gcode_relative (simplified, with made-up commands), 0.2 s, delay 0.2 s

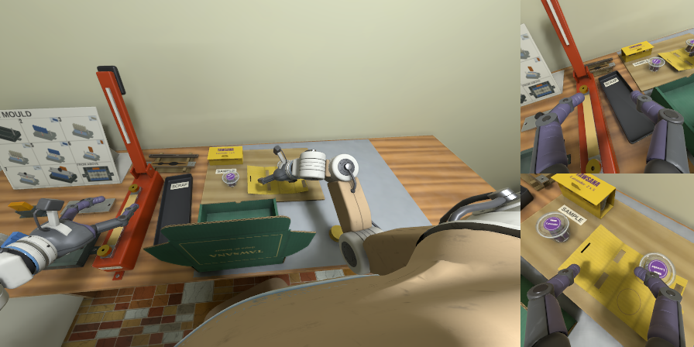R 470 -245 82, 64 15 -75, 25 -97 2, 82, tips 0 -50 146, 0 49 147. L 440 207 213, 76 -43 -49, -55 -82 -13, 70, tips 0 43 147, 0 -43 147. Base. Camera 89 -30 597, 59 -26 -76, -40 -91 0

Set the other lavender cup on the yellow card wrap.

T1 G91 G1 X8.9 Y24.3 Z6.1 A1.0 B-0.9 C7.6 S82.5
T2 G91 G1 X-0.1 Y-0.4 Z0.1 A0.0 B0.0 C0.0 S69.7
